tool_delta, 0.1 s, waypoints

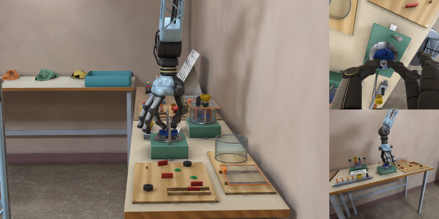R 14 383 1636, 0 100 -1, -94 -1 -34, 16, tips 0 -22 175, 30 95 176, 0 17 178, -30 95 176. Camera 484, 0 20 98, 100 0 0

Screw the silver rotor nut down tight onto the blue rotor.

R499500499500500528486t500511496i500500500m500483493r500500500
